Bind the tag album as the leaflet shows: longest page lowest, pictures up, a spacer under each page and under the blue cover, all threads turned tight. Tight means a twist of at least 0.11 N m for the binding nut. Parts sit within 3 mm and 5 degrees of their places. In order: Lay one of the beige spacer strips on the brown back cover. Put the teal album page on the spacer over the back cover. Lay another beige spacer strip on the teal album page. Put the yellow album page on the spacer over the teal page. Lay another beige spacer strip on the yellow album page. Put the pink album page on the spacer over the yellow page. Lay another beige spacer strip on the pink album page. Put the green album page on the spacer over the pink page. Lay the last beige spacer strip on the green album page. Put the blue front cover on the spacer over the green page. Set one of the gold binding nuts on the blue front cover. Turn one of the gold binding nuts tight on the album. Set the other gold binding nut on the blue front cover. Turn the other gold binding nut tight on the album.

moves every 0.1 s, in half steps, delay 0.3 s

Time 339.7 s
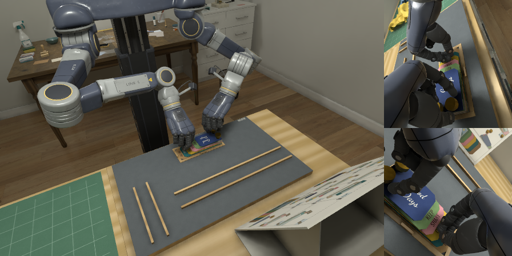C538 R488630391491599495556501417000t514541624i523548624m506549625r490543558l479541552e415569369 L514625406500600499574501567011t507472625i522436626m507455569r490459562l479459555e559598491

Lt501487498i502512498
Lt498489498i502511498
Li502511497
Lt497490497i502511496
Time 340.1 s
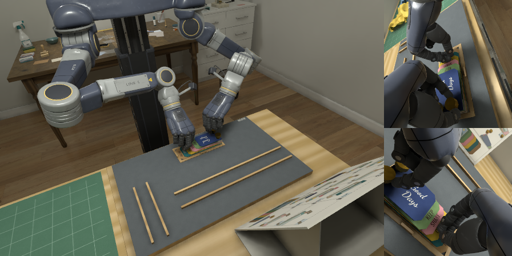C538 R488630391491599495556501417000t514541624i523548624m506549625r490543558l479541552e415569369 L514625406500600499574501567009t516470624i515438626m507455569r490459562l479459555e559598491

Lt496489497i503511496
Lt496488497i504511496
Lt496487498i504512497
Lt497486498i503512497
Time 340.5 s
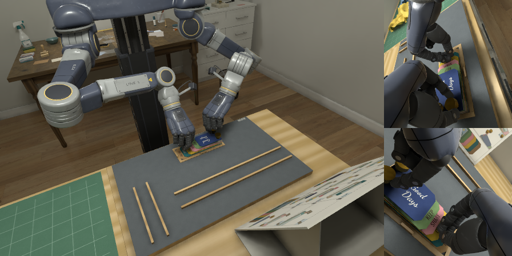C538 R488630391491599495556501417000t514541624i523548624m506549625r490543558l479541552e415569369 L514625406500600499574501567008t514470624i517439626m507455569r490459562l479459555e559598491

Lt499486498i502512497
Lt501486498i501512497
Lt496497499i503501500
Lt495500499i504498500
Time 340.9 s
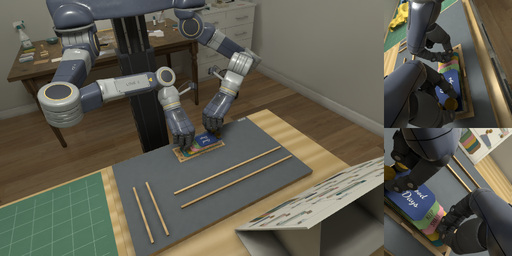C538 R488630391491599495556501417000t514541624i523548624m506549625r490543558l479541552e415569369 L514625407500600499574501567004t506467625i523442626m507455569r490459562l479459555e559598491

Lt496502500i504497500
Lt501504500i500495500
Lt507507500i493493500
Lt513507500i487493500
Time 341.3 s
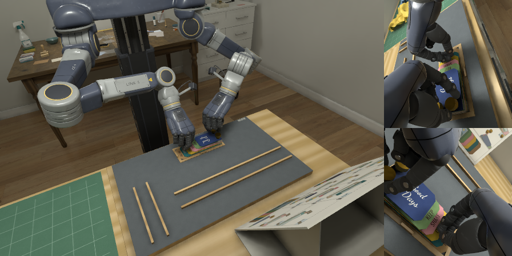C538 R488630391491599495556501417000t514541624i523548624m506549625r490543558l479541552e415569369 L514625406500600499574501567002t501466624i528443626m507455569r490459562l479459555e559598491

Lt513505500i488495500
Lt509499499i493501499
Lt504493499i498508499
Lt501488498i501513498
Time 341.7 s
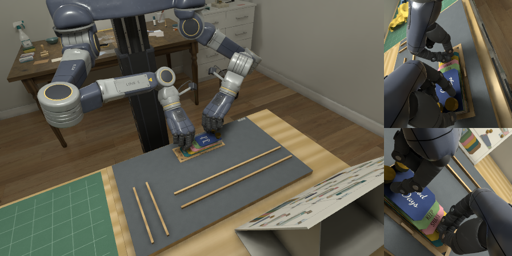C538 R488630391491599495556501417000t514541624i523548624m506549625r490543558l479541552e415569369 L514625406500600499574501567013t510473625i520435626m507455569r490459562l479459555e559598491

Lt498489498i502512498
hold
Lt497490498
Lt497489497i503511496
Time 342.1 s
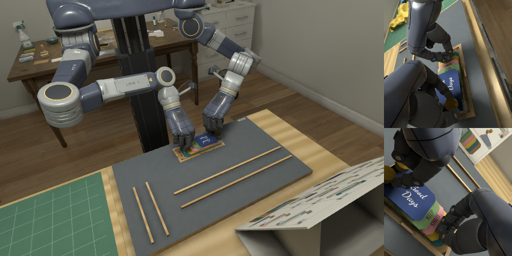C538 R488630391491599495556501417000t514541624i523548624m506549625r490543558l479541552e415569369 L514625406500600499574501567008t516470624i515438626m507455569r490459562l479459555e559598491

Lt496488497i504511496
Lt497487497i505512496
Lt498486498i504512497
Lt499486498i502512497
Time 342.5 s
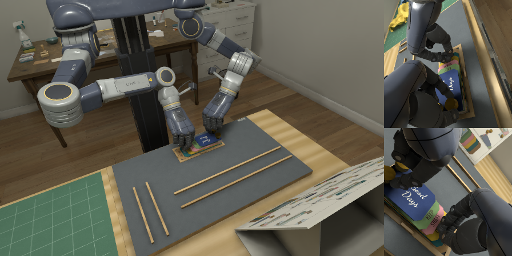C538 R488630391491599495556501417000t514541624i523548624m506549625r490543558l479541552e415569369 L514625406500600499574501567008t513469624i517439626m507455569r490459562l479459555e559598491

Lt500486498i500512497
Lt496497500i502502500
Lt496499500i504499500
Lt495501500i504498500
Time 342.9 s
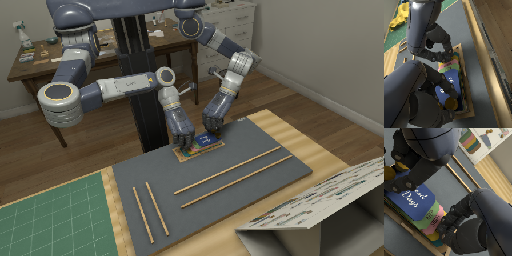C538 R488630391491599495556501417000t514541624i523548624m506549625r490543558l479541552e415569369 L514625406500600499574501567003t506466625i525443626m507455569r490459562l479459555e559598491

Lt499503500i502496500
Lt505506500i496494500
Lt511507500i489493500
Lt514506499i487494500
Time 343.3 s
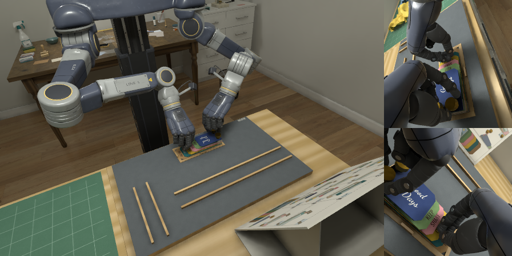C538 R488630391491599495556501417000t514541624i523548624m506549625r490543558l479541552e415569369 L514625406500600499574501567003t500466625i529442626m507455569r490459562l479459555e559598491

Lt511502499i491499500
Lt506496499i497505499
Lt502490498i501511498
Lt500488498i501512498
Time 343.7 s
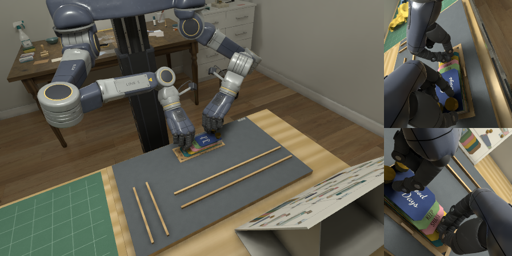C538 R488630391491599495556501417000t514541624i523548624m506549625r490543558l479541552e415569369 L514625406500600499574501567014t513473624i517434626m507455569r490459562l479459555e559598491

Lt497490498i501511498
Lt497490498
Lt497489498i503511497
Lt496489497i504511496
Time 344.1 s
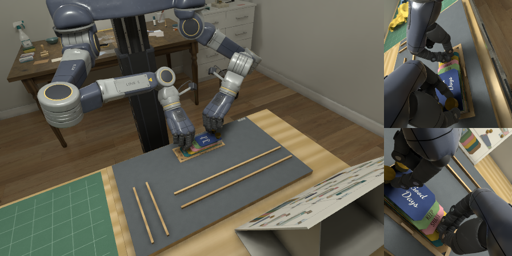C538 R488630391491599495556501417000t514541624i523548624m506549625r490543558l479541552e415569369 L514625406500600499574501567008t516470624i516439626m507455569r490459562l479459555e559598491

Lt496488497i505512496
Lt496487497i504512496
Lt498486498i503512497
Lt499486498i501512497
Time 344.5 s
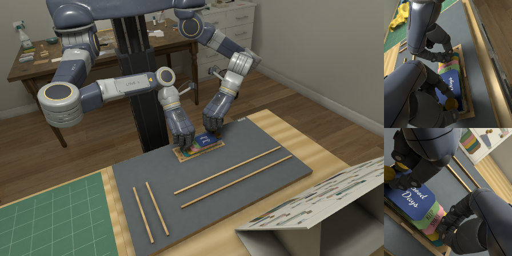C538 R488630391491599495556501417000t514541624i523548624m506549625r490543558l479541552e415569369 L514625406500600499574501567007t512469624i519440626m507455569r490459562l479459555e559598491

Li499512497
Lt496498500i503500500
Lt494500500i504498500
Lt496501500i503496500
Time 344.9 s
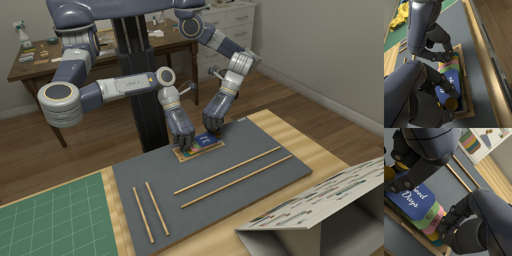C538 R488630391491599495556501417000t514541624i523548624m506549625r490543558l479541552e415569369 L514625406500600499574501567002t505466625i526443626m507455569r490459562l479459555e559598491

Lt501505500i498494500
Lt509507500i492493500
Lt514507500i487494500
Lt513504499i489497500
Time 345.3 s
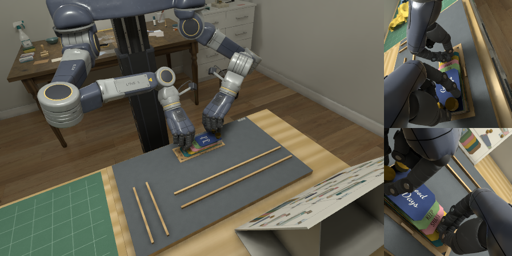C538 R488630391491599495556501417000t514541624i523548624m506549625r490543558l479541552e415569369 L514625406500600499574501567004t500467625i529441626m507455569r490459562l479459555e559598491

Lt508498499i494502500
Lt503492498i499509498
Lt501488498i502513498
Lt498489498i502511497
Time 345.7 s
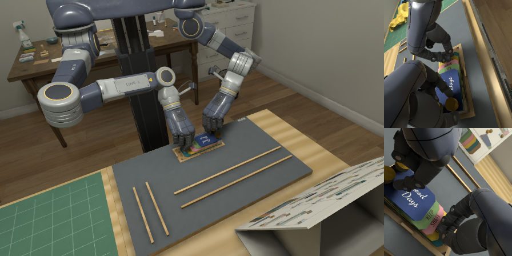C538 R488630391491599495556501417000t514541624i523548624m506549625r490543558l479541552e415569369 L514625406500600499574501567014t515473624i516434626m507455569r490459562l479459555e559598491

Li502511497
Lt497490498i502511497
Lt497489497i503511496
Lt496488497i504511496
